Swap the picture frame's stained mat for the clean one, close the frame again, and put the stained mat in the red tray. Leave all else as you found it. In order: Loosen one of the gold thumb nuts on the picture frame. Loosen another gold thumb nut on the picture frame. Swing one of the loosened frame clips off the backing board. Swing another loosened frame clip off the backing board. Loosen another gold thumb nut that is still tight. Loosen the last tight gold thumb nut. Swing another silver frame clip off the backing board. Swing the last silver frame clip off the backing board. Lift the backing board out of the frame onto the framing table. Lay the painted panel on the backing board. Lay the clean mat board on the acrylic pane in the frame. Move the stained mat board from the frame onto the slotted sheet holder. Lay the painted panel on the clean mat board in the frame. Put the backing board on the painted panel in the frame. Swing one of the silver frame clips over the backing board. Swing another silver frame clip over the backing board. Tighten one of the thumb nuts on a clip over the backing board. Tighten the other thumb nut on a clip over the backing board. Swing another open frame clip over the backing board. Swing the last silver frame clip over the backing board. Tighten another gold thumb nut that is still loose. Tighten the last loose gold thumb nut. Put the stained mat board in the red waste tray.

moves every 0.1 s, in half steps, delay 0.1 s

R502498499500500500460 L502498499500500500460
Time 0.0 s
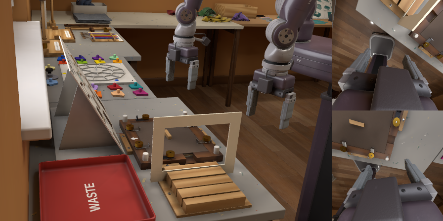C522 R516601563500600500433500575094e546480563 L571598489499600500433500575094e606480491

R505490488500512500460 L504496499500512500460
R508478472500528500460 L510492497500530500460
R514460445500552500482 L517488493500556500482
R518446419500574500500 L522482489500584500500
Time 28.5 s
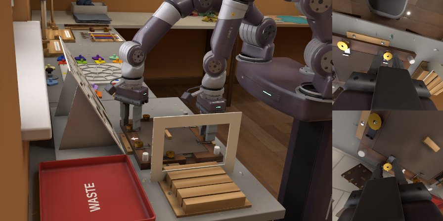C522 R478628532500600500582500442033e525529562 L537628520500600500526500404033e561505517

R503498501
hold
R500498500500500500467 L502500499500500500467
hold
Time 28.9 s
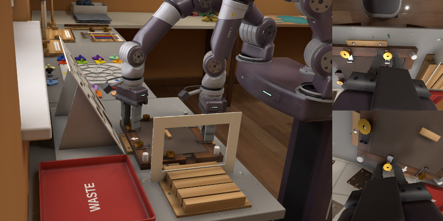C522 R478628532500600500574500433033e525529562 L537628520500600500515500401033e561505517

hold
hold
R503498501500492500500 L501498502500492500500
R503498501500450500500 L501498502500450500500
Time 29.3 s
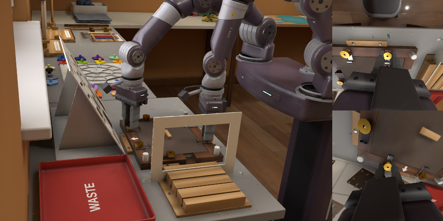C522 R478628532500600500574500433022e524529562 L537628520500600500515500401022e561505517

R503498501500406500500 L501498502500406500500
R502498499500384500500 L501498502498384501500
R502498499500382500500 L501498502498382501500
R502498499498380501500 L501498502498380501500
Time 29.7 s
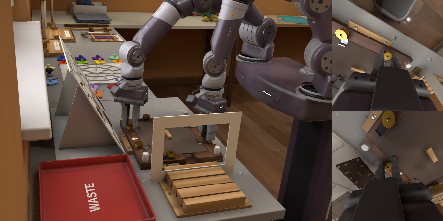C522 R478628532500600500599500484022e524529562 L537628520500600500566500425022e561505517

R502498499498380501500 L501498502498380501500
R504498501500380500500 L501498502498380501500
R504498501500380500500 L501498502500380500500
R504498501500380500500 L501498502500380500500
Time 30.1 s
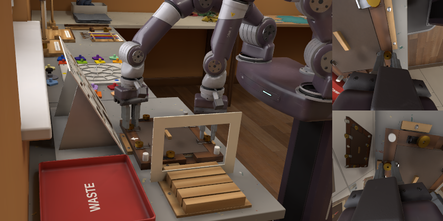C522 R477628532500600500575500566022e525529562 L537628520500600500600500503022e561505517

R504498501500380500500 L501500502500380500500
R504498501500380500500 L501500502498380501500
R504498501499380498500 L501500502498380501500
R504498501499380498500 L500500500500380500500
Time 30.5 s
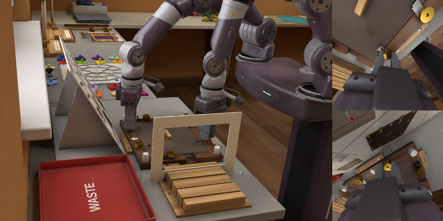C522 R477628532500600500497500600022e525529562 L537628520500600500561500579022e561505517

R503498501500380500500 L500500500501380502500
R503498501500380500500 L500500500498380501500
R503498501502380499500 L500500500498380501500
R503500501500380500500 L500500500498380501500
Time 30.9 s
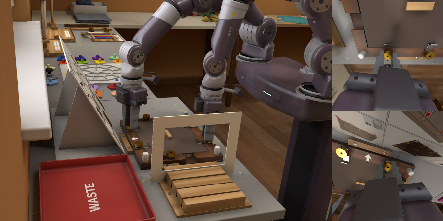C522 R478628532500600500420500561022e524529562 L537628520500600500477500597022e561505517

R503500501500388500514 L500500500499388503514
R503498501500430500500 L500500500499430503500
R502498499500474500500 L500500500500474500500
L503498501500496500500
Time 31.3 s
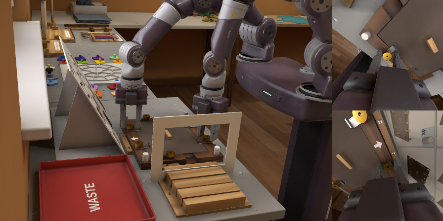C522 R478628532501600500400501491036e524529562 L537628520500600500418500557036e561505517

R503498501501508502500 L503498501500502500500
R503496501501542502500 L503496501500518500500
R503494501500582500500 L502496499500534500500
R505496503500600500500 L497496499500540500500
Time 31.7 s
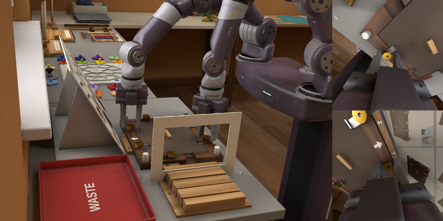C522 R478628532500600500400500502036e525529562 L537628520501600500419500559036e561505517

R508498504500604500500 L493498498500542500500
R516506505500604500500 L486506496500542500500
R523512507500602500500e501490497 L481514493500542500500e492510496
R530514509500586500500 L474514491501548502500
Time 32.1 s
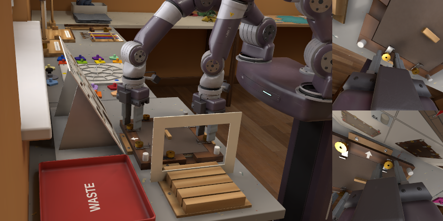C522 R479629533500600500428500570036e525528562 L535628519500600500441501581036e560505517

R530512509500564500491 L472512492501550502491
R521506508500536500500 L482506495500534500500
R509500503 L493500498
R504498501500502500500
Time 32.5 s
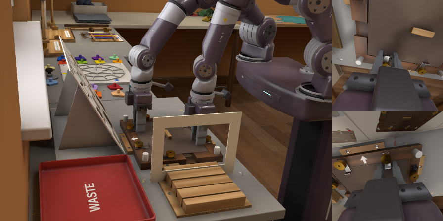C522 R485631534500600500469500595027e527525562 L530631518500600500469500595027e557509516

R503498501500500500473 L502500499500500500473
hold
hold
hold
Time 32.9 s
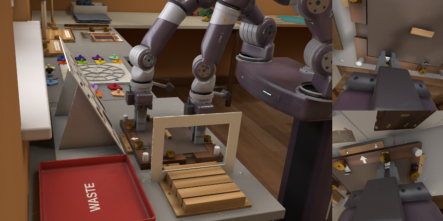C522 R485631534500600500470500595015e527525562 L530631517501600500470500595015e557509515

L503498501
R502494499 L503494501
R502488499 L502490499
L502490499
hold
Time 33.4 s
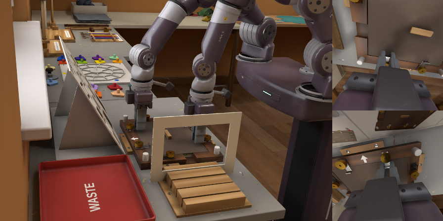C522 R485630534500600500470500595015e527524562 L530630517500600500470500595015e558508515

hold
hold
R502498499500508500500 L501498502501508502500
R503498495500524500500 L500498506501524502500
R503498491500536500500 L499498511500534500500
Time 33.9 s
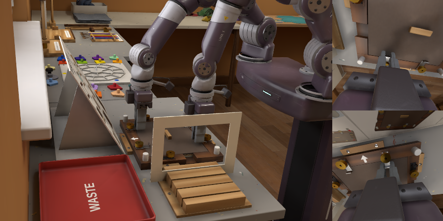C522 R485630534500600500472500596015e527524562 L530629517500600500472500596015e558508515

R503496491500538500500 L501500510500538500500
R501496491498538501500 L501500510500538500500
R501498489498538501500 L501498510500538500500
R501498489500538500500 L501498510500538500500
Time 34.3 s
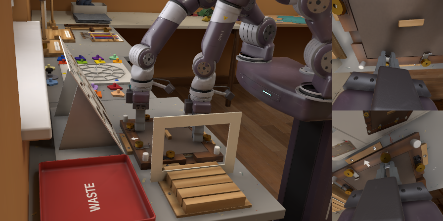C522 R485630532500600500499500600015e527525561 L529629520500600500498500600015e558508517

R501498491500538500500 L503498510500540500500
R499498492500538500500 L503498510500538500500
R499498492500538500500 L505498509500538500500
R497498490501538502500 L506498511500538500500
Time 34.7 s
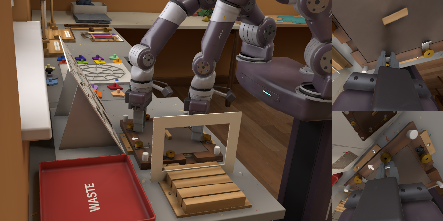C522 R485630530501600500527500596015e527526560 L530629522500600499527500596015e558508518

R497498490499538503500 L507498510502538499500
R498498492498538501500 L507498508502538499500
R496500493500538500500 L507498508500538500500
R496500493500538500500 L507500508500538500500
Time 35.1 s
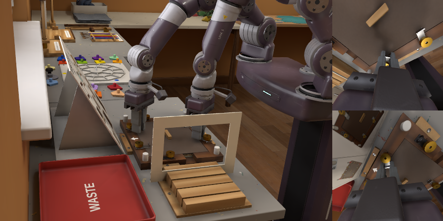C522 R484630528500600500553500585015e527527559 L531629524500600500553500585015e559508519

R496498493500538500500 L509500508500538500500
R494498494500538500500 L509498508500538500500
R494498494500538500500 L509498508500538500500
R494500495499538503500 L509500508500538500500
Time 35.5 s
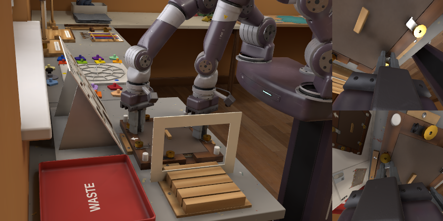C522 R483630526501600500575499566015e526529558 L532629525500600500575500567015e559508521

R492500496499536503500 L510500505500538500500
R492500496500536500500 L510500505500538500500
R492500496500538500500 L510500505500538500500
R493500498500530500512 L508500504500530500512
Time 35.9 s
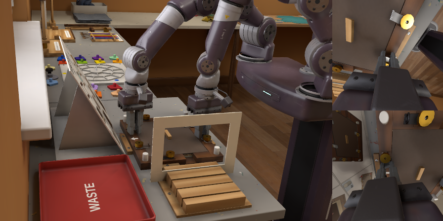C522 R481630525500600500590500543015e526530558 L534630526500600500590500543015e560508522

R498498501500514500500
R502498499500504500500
R502498499 L503498501500500500500
hold
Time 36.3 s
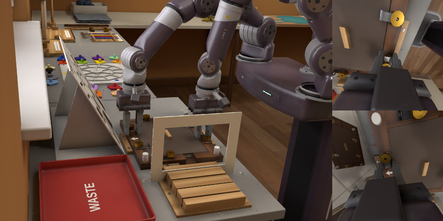C522 R480631525500600500595500530027e525531558 L534630527500600500595500530027e560508522

hold
L502500499
hold
hold
R503488501500500500503 L503488501500500500503
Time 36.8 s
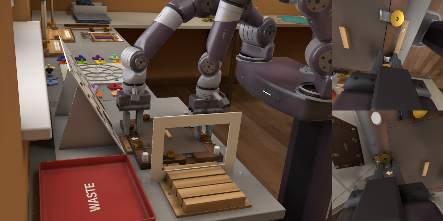C522 R480631525500600500595500530027e525531558 L534630527500600500595500530027e560508522

R502476508500502500509 L503474495500504500509
R500460538501514502500 L504460465500526500500
R500450573501528502500 L503452430500550500500
R513460599500532500500 L492462404500560500500
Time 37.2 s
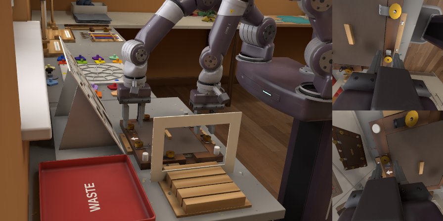C522 R480625530499600500597501523036e526527560 L535624522500600500598500518036e563504520

R531478610499532498500 L472480393500558500500
R562490596501532497500 L441492406500558500500
R591496576502534499500 L411496425500562500500
R612496555502534499500 L392496444498562501500
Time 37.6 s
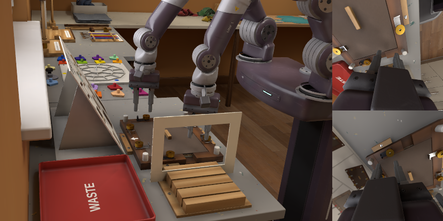C522 R489621550500600499600500500036e530513572 L526620502500600501597500474036e563502506

R620496540502534499500 L384498459498560501500
R621500518501538497500 L383502483499570503500
R618506494501544497500 L387506507499582503500
R602516472501544497500 L400516530499582503500
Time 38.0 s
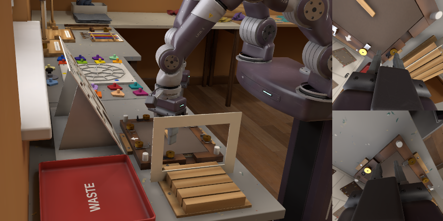C522 R513621556499600499596501473036e541503576 L502620495501600501573500431036e552512502

R581524459501540497500 L420524544501572504500
R556522463499528498500 L448522540501552504500
R532512475499516498500 L471514526501530502500
R515504489499508498500 L488506514501514502500
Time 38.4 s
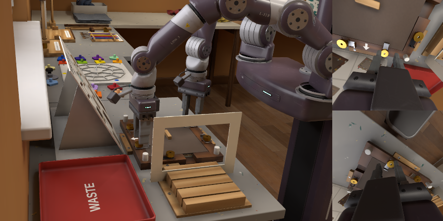C522 R527625549500600500587500450036e548503569 L487624502501600500535500406036e543524506

hold
R504500499
hold
hold
hold
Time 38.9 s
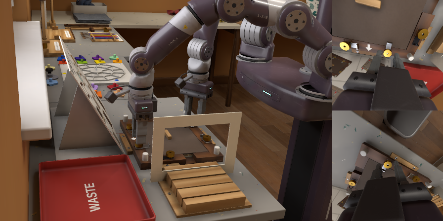C522 R529625548500600500586500448036e549504567 L486625503500600500531500405036e542526507

R501510497 L503510501
R503520497501498502496 L504518499498498501496
R503518497 L504516499
R502508499498498501468 L502508499500500500468
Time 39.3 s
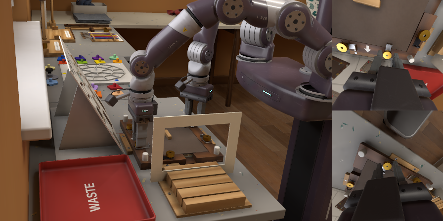C522 R529628548500600500586500449032e548505566 L486627503500600500532500405032e541527507

hold
R504500501500500500500
hold
R504500501502492499500 L504500499500492500500
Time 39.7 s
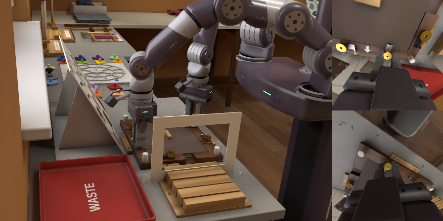C522 R528629547499600499586500449024e548506566 L486628504500600500532500405024e541528507

R504500501500452500500 L504500499498450501500
R504500501500406500500 L504500499498406501500
R504500501500382500500 L504500499498384501500
R504500501500378500500 L504500499500380500500
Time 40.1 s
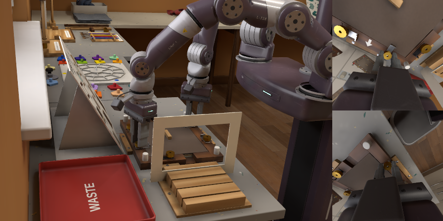C522 R528629547500600499600500492024e548506566 L486628503500600500571500429024e541527507

R504500501500380500500 L502500499499380498500
R504500501500380500500 L502500499499380498500
R504500501500378500500 L502500499497380499500
R504500501500378500500 L502500499497380499500
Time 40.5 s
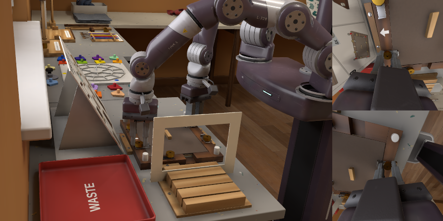C522 R528629548500600499570500572024e548506566 L486628503500600500600500510024e541527507

R504500501500378500500 L502500499500380500500
R504500501500378500500 L502500499500380500500
R504500501500378500500 L502500499500380500500
R504500499500378500500 L502500499500378500500
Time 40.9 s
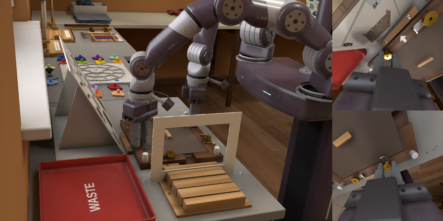C522 R529629548500600500488500599024e548506566 L486628504500600500555500583024e541528507

R504500499502380499500 L502500499498380501500
R504500499502378499500 L501500497498380501500
R504500499500378500500 L501500497500380500500
R504500499500378500500 L501500497500380500500
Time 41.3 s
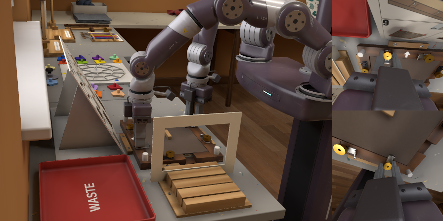C522 R528629548500600500415500553024e548506566 L486628504500600500470500596024e541528507

R504500499500378500500 L501500497498380501500
R504500499500378500500 L501500497498380501500
R504500499500378500500 L501500497498378501500
R504500499500378500500 L501500497497378499500
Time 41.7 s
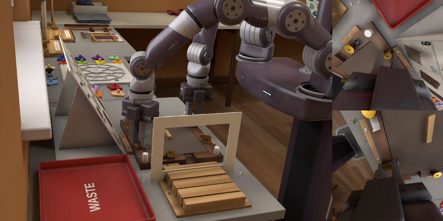C522 R528629548500600500405500468024e548506566 L486628504500600501407500538024e541528507

R504500499500380500500 L501500497497380499500
R506500498500378500500 L501500497498380501500
R506500498500378500500 L501500497500380500500
R506500500500378500500 L501500497500380500500
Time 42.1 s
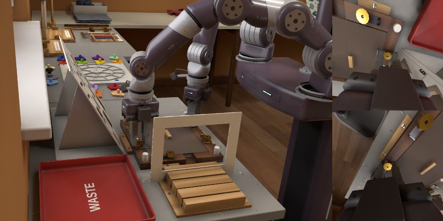C522 R528629548499600500465500406024e548506566 L486628504500600500413500451024e541528507

R506500500499378498500 L503500497498380501500
R506500500499386498510 L503500497498388501510
R506500500500428500500 L503500497498430501500
R504498499500472500500 L502500499500474500500
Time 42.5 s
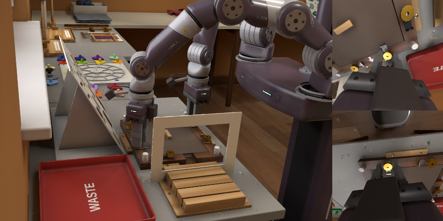C522 R529629548500600500545500411034e548506566 L486628503500600500476500403034e541527507

L501498502500496500500
R501498502500510500500 L500498500500508500500
R501496502500550500500 L502494499500550500500
R503494501500594500500 L503492501500594500500
